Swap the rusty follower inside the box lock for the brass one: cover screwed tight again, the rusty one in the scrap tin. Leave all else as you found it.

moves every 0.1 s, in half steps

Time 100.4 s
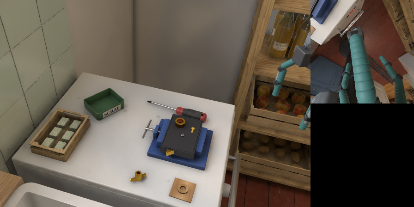C542 R597629391499600501529500596128e597520342

R500500500500500500460
R496502502500502503460
R493504505501506506460
R483510512500516513460
R468518520498528524460
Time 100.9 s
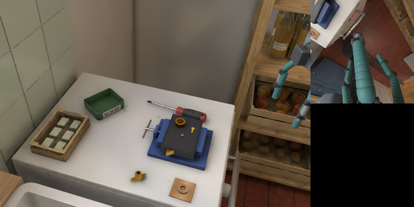C542 R594630392492600501537502593102e598521343

R456524529496540533460
R450528537497546539464
R444530540496548543500
R443528539493548543500
R444526540492548542500
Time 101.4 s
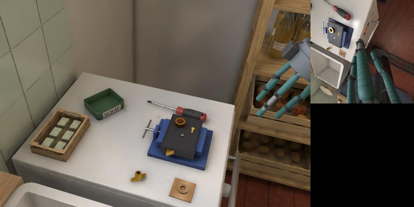C542 R580638402459591506568526569062e604528355

R444526540490546544500
R446526541490544544500
R446526541488544544500
R446526541485544544500
R448526542485542544500
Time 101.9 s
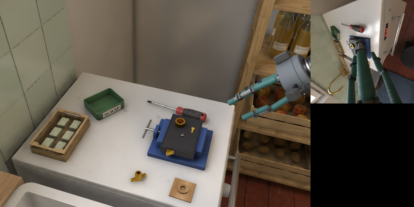C542 R566646413431570518572561534062e610541368

R448526542485538544500
R449526541483536546500
R449524541485534547500
R450524542484534549500
R452526541482530547500
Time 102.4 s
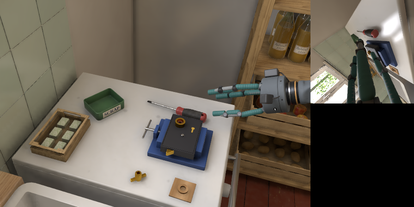C542 R552653424415541534544590503062e611563380

R451528538483526546500
R460532530487520538500
R474536520491514527500
R486530511496508515500
R493520505
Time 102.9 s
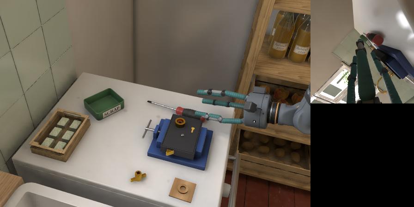C542 R545661430412522543520598490062e607586385

R499510502
R500504500500502500500
hold
hold
hold
R493504502
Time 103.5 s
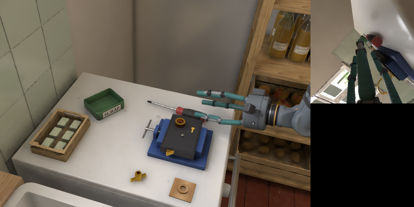C542 R545662430413522544519598490062e606588385

R482508506500500500490
R467518512
R456526519
R456532519
R465534515
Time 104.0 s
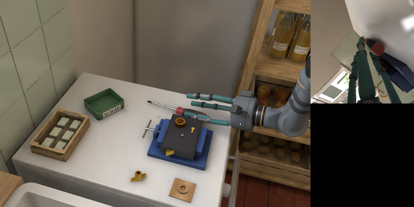C542 R536667434412521543519598490052e599595385

R481530508
R493524502
R500514500
R500510500500500500463
hold
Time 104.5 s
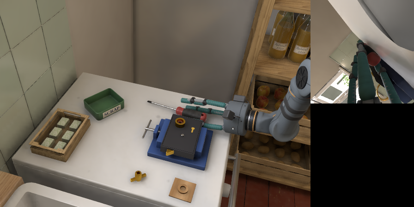C542 R534673435412521544519598490052e596601384

R500506500
hold
R500504500
hold
hold
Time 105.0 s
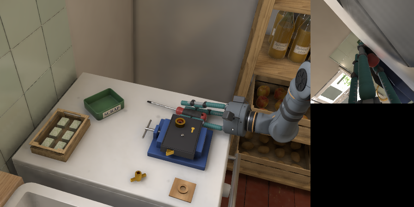C542 R534674435412521544519598490038e596602384

hold
hold
R500498500
R501492498
R500478500
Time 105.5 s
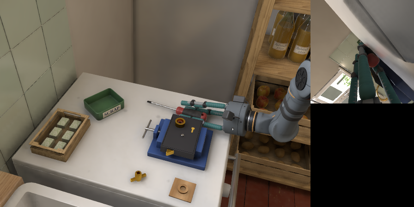C542 R534673435413521544519598490037e596601384

R500470500
R500474500
R500486500
R500494500
hold
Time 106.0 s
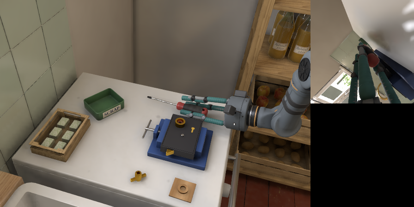C542 R534668435413521543519598490037e596595385

hold
hold
hold
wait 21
R501486498498500499500
R503472497495498496500
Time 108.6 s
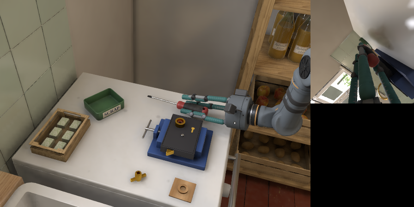C542 R534666435413522543520597489037e596594385

R509458492483492489500
R517446485472486480500
R522434479463480470500
R520428472456480462500
R515426469456482456500
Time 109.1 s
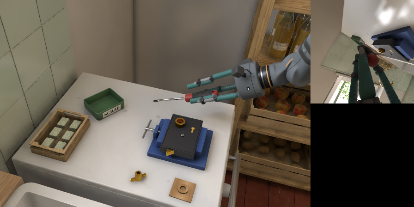C542 R538650430418554520545582465037e597565382

R510426469459484452500
R502430466465488448500
R493434461471492443500
R484438453477494440500
R476442447483496438500
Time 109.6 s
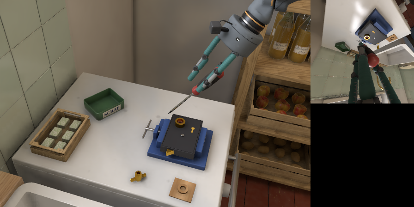C542 R536631419453588493579538452037e582544371

R468448441492498434500
R462456436497498431500
R459470433502500434500
R459486439507500444500
R473504457506500461500
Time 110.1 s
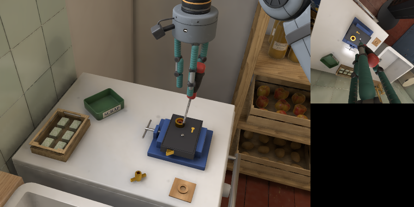C542 R526623403506600493588491452037e553540358

R486518479504500480500
R496520492501500493500
R500514497
hold
hold
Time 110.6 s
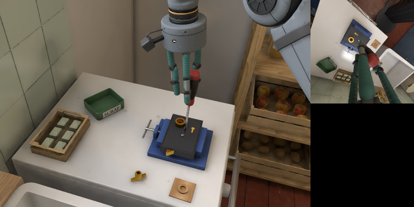C542 R525626401512599494587487452037e547542356

hold
hold
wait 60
R500502500
R499504502
R496506502
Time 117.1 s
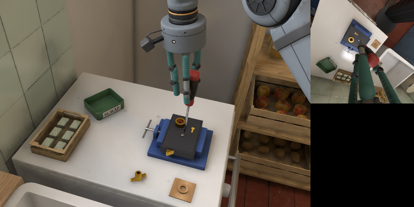C542 R524627401512599494587487452037e547542357

R495508503500498500500
R495508503
hold
R498502499
hold
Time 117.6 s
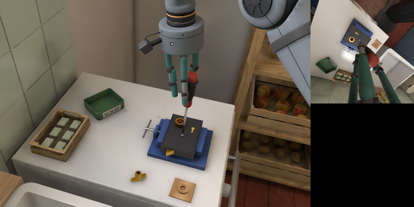C542 R524629402512599494587487453037e546543357

R500500500
hold
hold
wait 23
R501502498
hold
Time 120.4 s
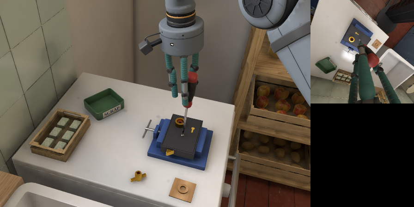C542 R524629402512599494587487453037e546543357

R500502500
R500504500
R500506500
hold
R500502500
hold
R500502500
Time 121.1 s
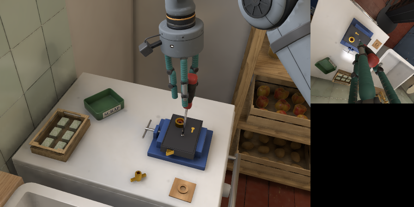C542 R524630402512599494587487453037e546543357

hold
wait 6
R498502499500492500500
R498502499500478500500
R498502496498452499500
R498502493497430500500
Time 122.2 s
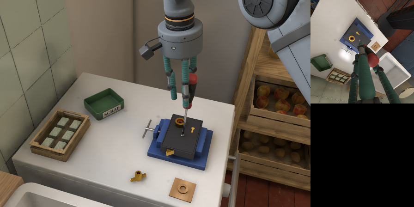C542 R523630401513599496594486470037e546542356

R499502492499416502500
R502502491499412502500
R502502491498410499500e519480482
R502504494497410497500
R505504494498408499500
